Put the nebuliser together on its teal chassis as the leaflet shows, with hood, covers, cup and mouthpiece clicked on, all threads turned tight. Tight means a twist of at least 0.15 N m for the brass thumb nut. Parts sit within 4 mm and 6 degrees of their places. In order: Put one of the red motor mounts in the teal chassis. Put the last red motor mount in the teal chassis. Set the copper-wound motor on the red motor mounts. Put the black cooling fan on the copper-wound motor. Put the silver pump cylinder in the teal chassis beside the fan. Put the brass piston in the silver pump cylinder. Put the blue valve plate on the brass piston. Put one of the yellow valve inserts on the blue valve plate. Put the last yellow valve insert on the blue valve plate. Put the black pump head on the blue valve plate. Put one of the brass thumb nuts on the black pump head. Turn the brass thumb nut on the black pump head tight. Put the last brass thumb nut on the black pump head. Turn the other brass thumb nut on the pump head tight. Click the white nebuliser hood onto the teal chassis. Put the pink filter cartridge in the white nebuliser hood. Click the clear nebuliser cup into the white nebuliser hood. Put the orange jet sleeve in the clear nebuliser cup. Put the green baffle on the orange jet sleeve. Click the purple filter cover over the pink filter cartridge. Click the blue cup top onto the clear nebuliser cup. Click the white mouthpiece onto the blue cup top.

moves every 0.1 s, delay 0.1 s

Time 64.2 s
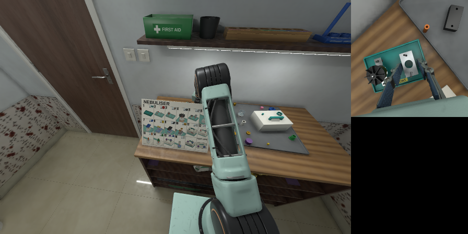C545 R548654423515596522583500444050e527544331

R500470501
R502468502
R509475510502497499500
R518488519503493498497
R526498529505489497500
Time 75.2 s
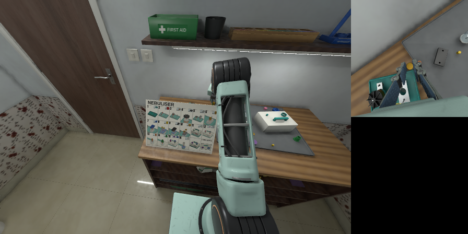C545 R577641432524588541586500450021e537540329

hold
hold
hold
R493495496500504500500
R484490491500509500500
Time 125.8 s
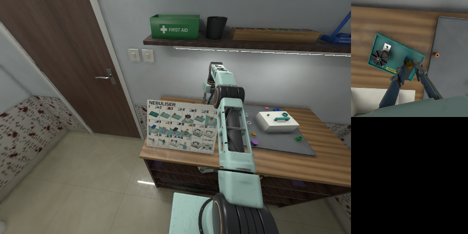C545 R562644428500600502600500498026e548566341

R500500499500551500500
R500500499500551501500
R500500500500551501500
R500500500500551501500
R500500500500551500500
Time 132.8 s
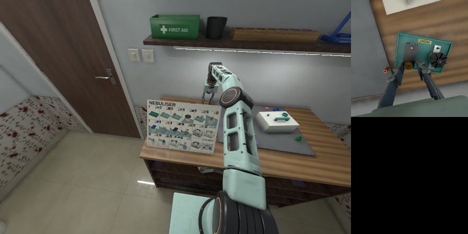C545 R561644427500600500400500509039e559572340

R499498501500494500461e509517499
R496500501500495500500e506521501
R499500501501499500500e508522501
R500499501501518501500e503515502
R497499501500540501500
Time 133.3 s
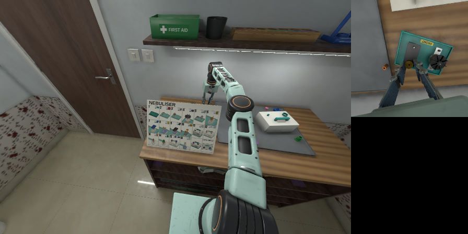C545 R562644427500600501400500504025e565583340

R497499501500551501500
R496499501500552501500e500500499
R496499501500553501500e499502501
R496499501501553501500
R496499502501553502500
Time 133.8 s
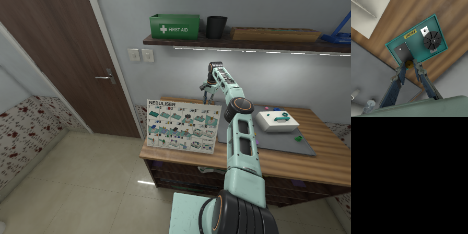C545 R562644427500600500446500584025e565583340

R496499502501552502500
R496499502501552501500
R496499502501552501500e500502501
R496499502501552501500e500503501
R496499502501552501500
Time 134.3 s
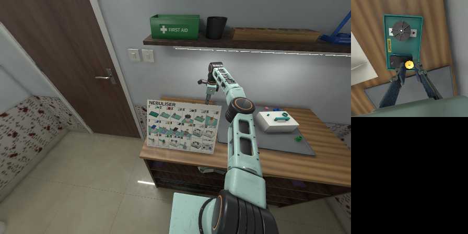C545 R562644427500600501541499591025e565583340

R496499503501552501500
R496499503501552501500
R496499503501552501500e500501499
R496499503501553501500e500502499
R496498503501553501500e500500499
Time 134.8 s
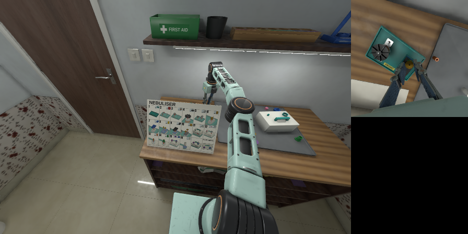C545 R562644427501600500599499515025e565583340

R497498503501553501500e500499499
R497498503502553501500
R497498503502552501500
R497498503501553501500
R497498503501553501500e498499499
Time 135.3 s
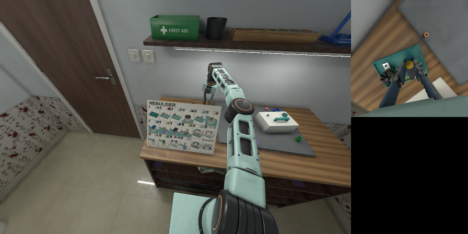C545 R562645427501600500566500425025e565584340

R497498503501553501500
R497498502501553501500
R497498502501552501500e502501499
R498498502501553501500
R497498502501553501500
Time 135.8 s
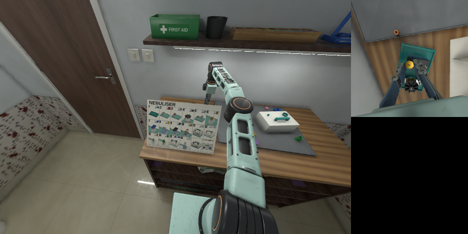C545 R562644427500600500482500402025e564583340

R497498502501553500500
R497498502501553500500
R497498501501550501500e503500500
R497498501501532501500
hold
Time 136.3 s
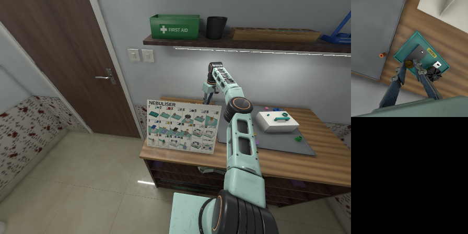C545 R562644427500600500406500467025e564583340

hold
hold
R497498501500500500514
hold
hold
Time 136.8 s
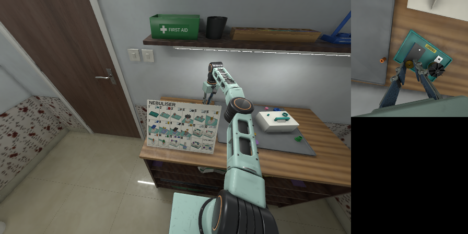C545 R562644428500600500404500471030e563583340

hold
R500500500501490500500
R499500500501469500500
R500500500500453500500
R500500501500448500500e498503500
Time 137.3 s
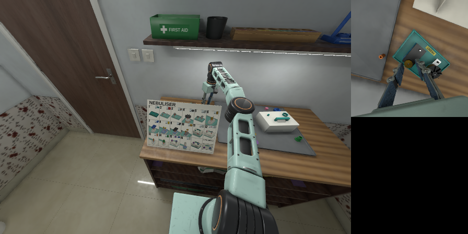C545 R561644428500600501418500443039e565582340

R500500501500447499500
R501500500500447499500
R500500500500447499500
R500500500500448500500
R500500500500448500500e502503499
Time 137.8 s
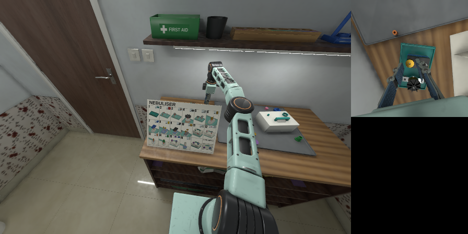C545 R562644428500600501494501400039e564582340

R500499500500447499500
R500500500500447499500
R499500500500447500500
R500500500500447500500e501503499
R500500500500448499500
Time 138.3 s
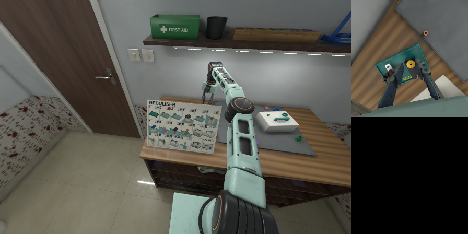C545 R561644428500600501587501450039e565583340

R500501500500448499500
R500500500500448500500
R500500500500447500500
R500500500501448499500e503502501
R500500500501447499500
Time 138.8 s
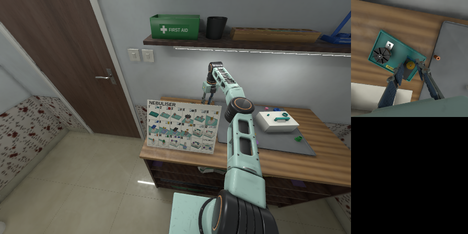C545 R561644428500600501589500546039e566583340

R500500500500448499500
R500500500500447499500
R499500500500447500500e498503501
R501500500500448500500
R500500500500448499500
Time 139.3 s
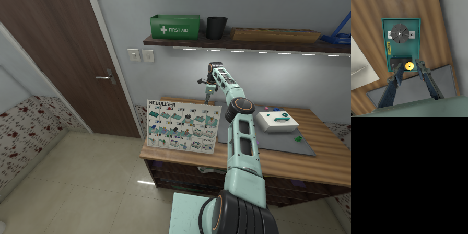C545 R561644428499600501508499600039e565584340

R500499500501448499500
R500500500500449499500
R501500500500448499500e497502502
R499500500500448500500
R500501500500448500500
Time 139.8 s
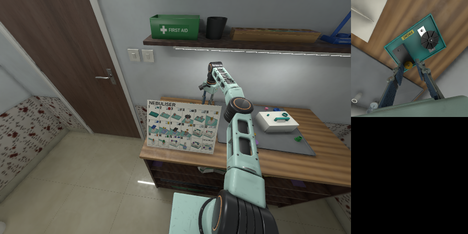C545 R561644428499600501421499562039e564583340

R500500500501447499500
R499500499501460499461e507501498
R501500499501480500500
R501500500500504500500e500505501
R498500501500529501500
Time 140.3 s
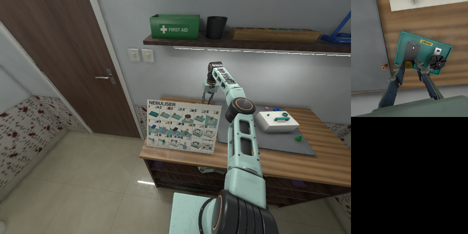C545 R562644427500600501400500500027e566584339

R497499502500546501500
R497499502500552502500
R497499502500554502500
R496499502500554501500e498502500
R496499502501553501500e501504501
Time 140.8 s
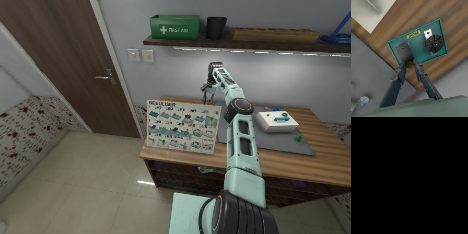C545 R562645427500600500435500576026e565584340

R496499502501553502500
R496499502501553502500
R496499502501553501500
R496499502501553501500e501501500
R496499502501554501500e501503500
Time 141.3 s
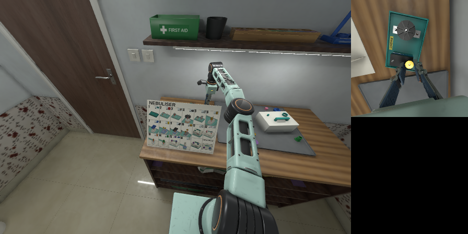C545 R562644427500600500519500598026e565584340

R496499502501553501500
R496499502501553501500
R496499503501553501500
R496499503501554501500e502502500
R496499503502554501500e504503499
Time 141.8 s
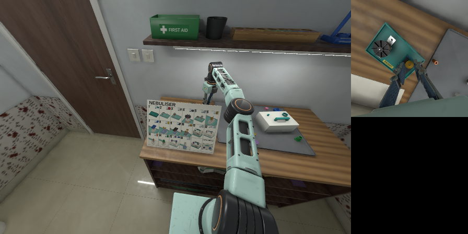C545 R562644427501600500596499527026e565585340

R497499503502554502500e503501500
R497499503501554502500
R497499503501554502500
R497499502501553501500
R497499502501552501500e501502499
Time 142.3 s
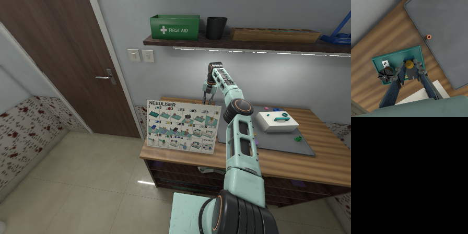C545 R562645427501600500575500434026e565584340

R497499502501554501500
R497499502501554501500
R497499502501553501500
R497499502501554501500e500502500
R497499502501543501500
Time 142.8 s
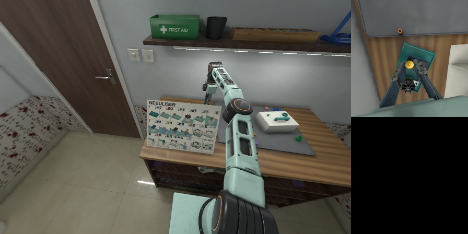C545 R562644427501600500484500401026e564585340

R497499502501522501500
hold
hold
R497499502501501500513
hold
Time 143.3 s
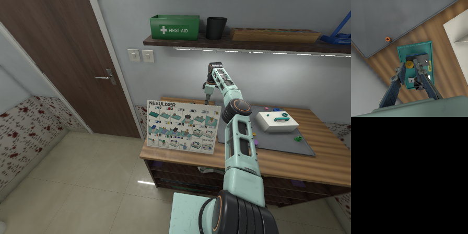C545 R562645427500600500457500410026e563585340

hold
hold
R501500500501498501500
R500500500500480500500
R501500500500460500500
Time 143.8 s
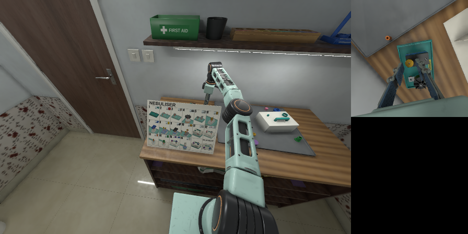C545 R562645428500600501461501408039e564585340

R499500500500451500500
R500500500500448499500e501502498
R500500500501448499500
R500500500500449500500
R501499500500449499500
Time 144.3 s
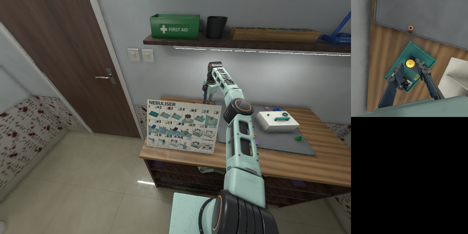C545 R561644428500600502552501415039e565584340

R499500500500448499500e501501499
R501500500500448499500
R500500500500449500500
R499499500500449500500
R500500500500448499500e499502500
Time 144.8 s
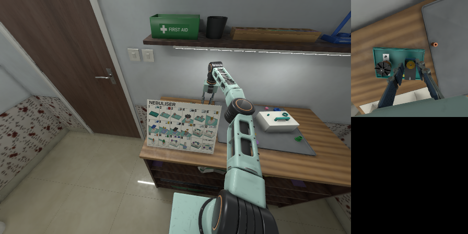C545 R561644428500600502600501496039e566583340

R500500500500447499500
R500501500500448499500
R500500500500448499500
R500500500500449499500e500502499
R500500500500449500500
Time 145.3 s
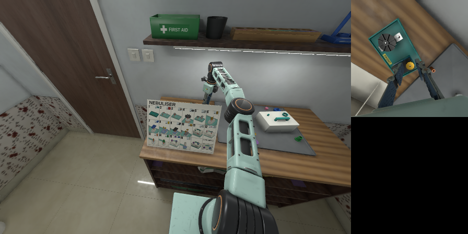C545 R561644428500600501557499582039e565584340

R501500500500449500500
R500500500501448499500
R500500500501449499500e502501500
R500500500500449499500
R499500500500448499500
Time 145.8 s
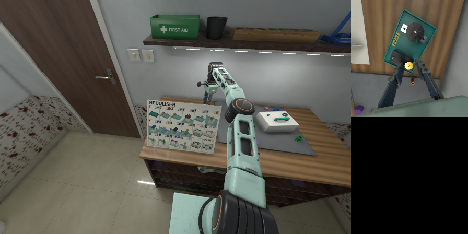C545 R561644428499600501463499593039e565584340

R500499500500447499500
R501500500500449500500e498502501
R500501500500448500500
R500501500500450499500
R501499500501468499500
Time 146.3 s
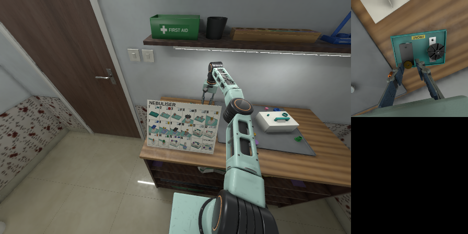C545 R561644428499600501402499520039e564584340

R500499500500489500500
hold
R499500501500500500461
hold
R500500500
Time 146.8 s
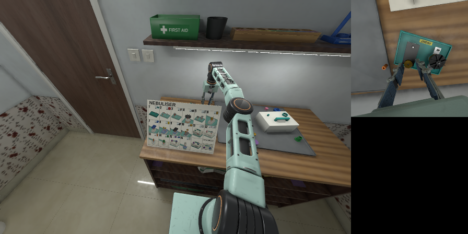C545 R562644428500600501400500501033e564584340

hold
hold
hold
R497500500500502501500
R497500500500519501500
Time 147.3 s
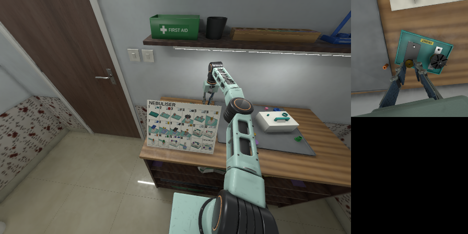C545 R562644428500600501400500501025e564584340

R497500500500539501500e500503500
R496500500500549501500
R496500500500551502500
R496500500500551502500
R495500500500551502500e501502500
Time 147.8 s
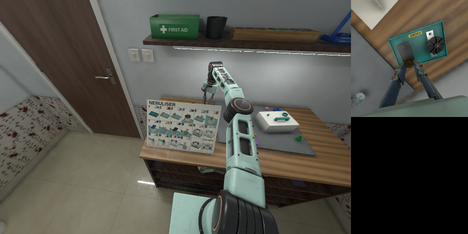C545 R562644428500600501429500571025e564583340

R495500501500551501500e502503500
R495500501501551502500e503502501
R495500501501550502500e502501500
R495500502501551501500e500501500
R495500502500551501500e498500499
